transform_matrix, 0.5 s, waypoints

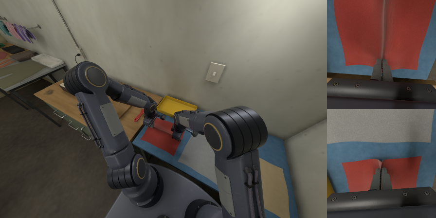R 371 108 877, 0 0 -100, -100 -1 0, 2. L 370 303 881, 0 0 -100, -100 0 0, 2. Base. Camera 41 38 1539, 58 31 -76, 47 -88 0
right matrix: 0.011 -1.000 0.002 0.371 -1.000 -0.011 0.004 0.108 -0.004 -0.002 -1.000 0.877; gripper: 0.002
left matrix: 0.004 -1.000 0.001 0.370 -1.000 -0.004 0.000 0.303 0.000 -0.001 -1.000 0.881; gripper: 0.002
base: 0.000 0.000 0.000

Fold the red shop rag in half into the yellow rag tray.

right matrix: 0.005 -0.999 0.032 0.372 -1.000 -0.005 0.008 0.109 -0.008 -0.032 -0.999 0.930; gripper: 0.000
left matrix: 0.005 -1.000 0.031 0.372 -1.000 -0.005 -0.005 0.304 0.005 -0.031 -1.000 0.935; gripper: 0.000
